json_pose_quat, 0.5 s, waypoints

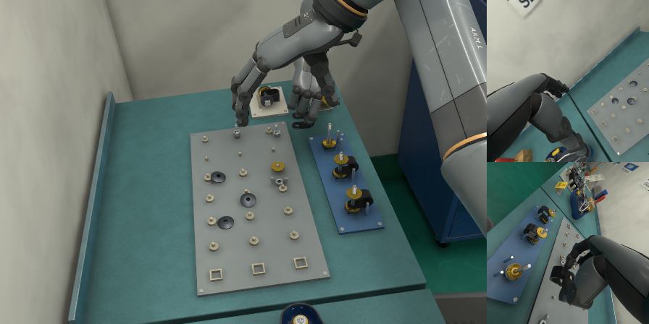R 454 -224 106, 28 0 -96, 9 100 3, 7, tips 17 28 108, 25 60 110, 6 44 65, -13 42 58. L 496 92 369, 0 0 -100, -100 0 0, 96, tips 17 13 122, 29 -106 123, 6 -107 125, -18 -107 121. Camera 516 642 753, 7 -75 -66, -100 -1 -8
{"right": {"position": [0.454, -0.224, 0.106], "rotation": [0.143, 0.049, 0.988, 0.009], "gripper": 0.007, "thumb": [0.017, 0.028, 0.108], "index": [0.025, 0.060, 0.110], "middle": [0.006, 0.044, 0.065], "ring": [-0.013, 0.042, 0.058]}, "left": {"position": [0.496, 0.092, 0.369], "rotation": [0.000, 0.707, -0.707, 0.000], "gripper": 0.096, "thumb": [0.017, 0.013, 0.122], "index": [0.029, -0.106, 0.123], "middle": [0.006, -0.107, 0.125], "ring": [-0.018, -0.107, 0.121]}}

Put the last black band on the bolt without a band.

{"right": {"position": [0.434, -0.224, 0.112], "gripper": 0.000, "thumb": [0.020, 0.045, 0.100], "index": [0.024, 0.045, 0.100], "middle": [0.006, 0.045, 0.064]}, "left": {"position": [0.497, 0.092, 0.369]}}
